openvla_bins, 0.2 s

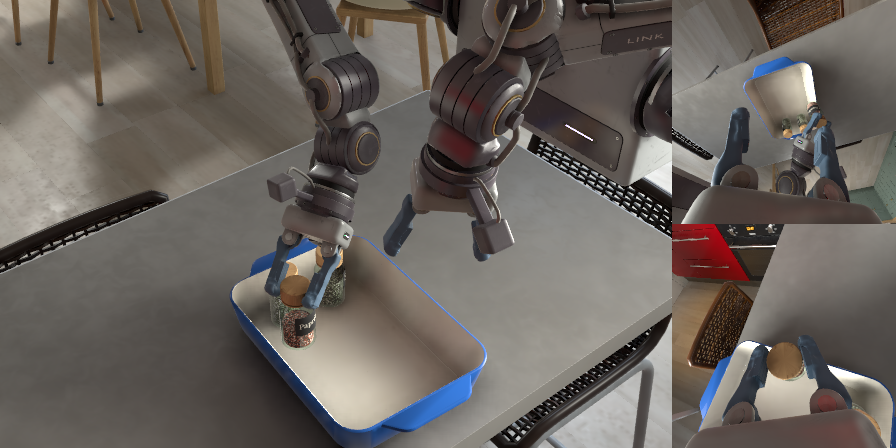R -48 75 1052, -34 93 -12, -89 -28 36, 31. L 98 19 890, -10 70 71, -99 -6 -8, 72. Camera 893, -1 -77 -63

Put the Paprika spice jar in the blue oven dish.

145 134 144 128 125 126 78 128 128 128 128 128 128 255
